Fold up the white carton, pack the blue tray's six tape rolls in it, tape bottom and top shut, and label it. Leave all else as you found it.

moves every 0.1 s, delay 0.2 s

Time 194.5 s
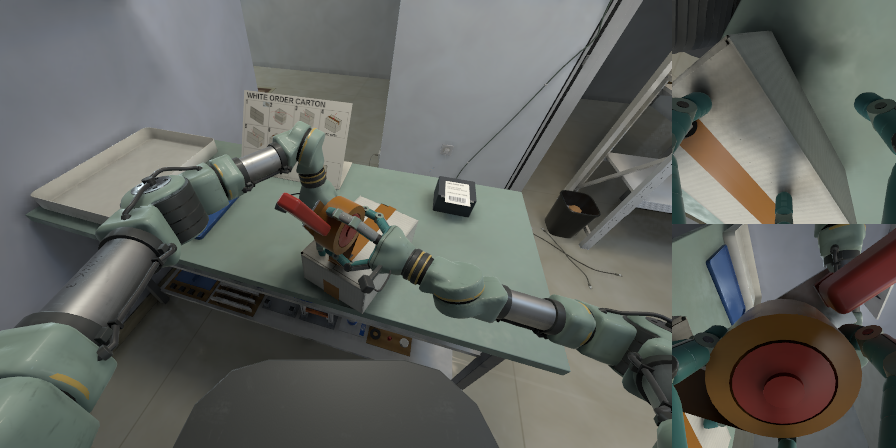C546 R501594340420499561534416543099t500442646i551528647m454531646e613600282 L494626368516598489422520559131t500573647i564463646m437463647e436567324 E500546

R478509472509500492500 Li497508502
R481507476511500492500
R483504478513500491500i455474484m545471483e487508505 Li496508502
R485506480513500490500 Lm499503501
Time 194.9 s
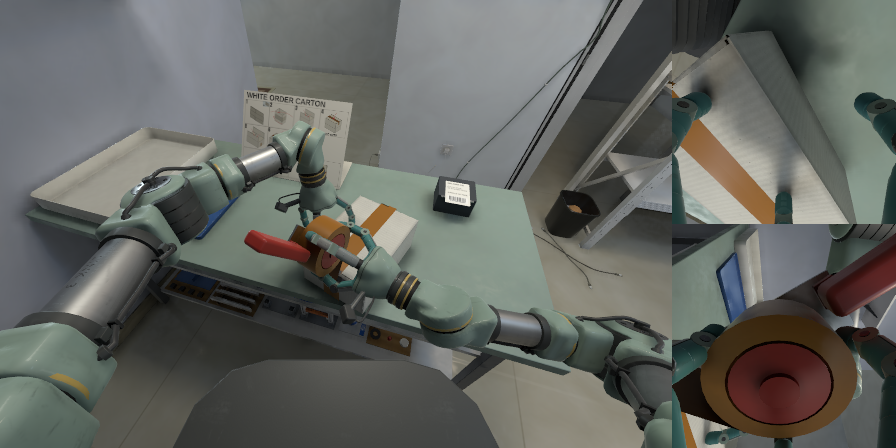C546 R493597330420500560526410535099t500439646i547527647m451527647e608605283 L494626368517598488422520559131t500573647i564462646m437463647e436567324 E500546

R486510482514500489500
R487514484515499489500 Li496509502
R488517485516499488500
R494516492515500489500 Lm499503500
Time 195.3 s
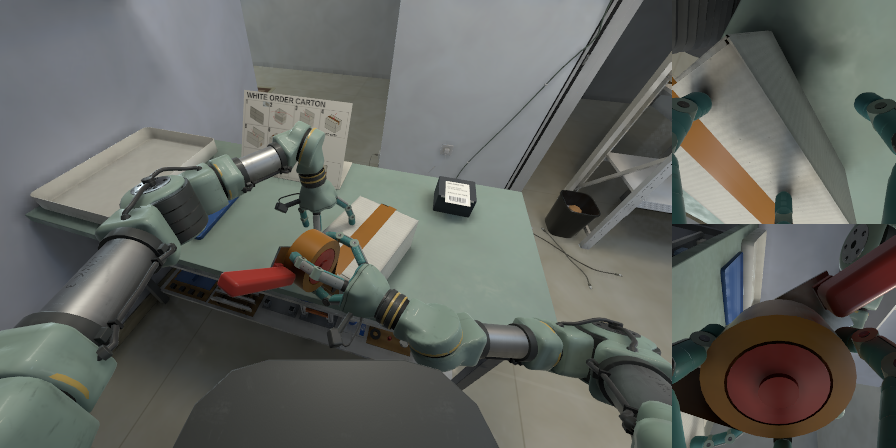C546 R489600323420500560516404521099t500439646i547527647m451527646e604608284 L494626368517598488422520559131t500573647i564463646m437463647e436567324 E500546

R504513504512500491500
R509513512508500494500 Li495509502
R509517512e509497495
R505521508i456472484m546473483e504504492 Li495510502
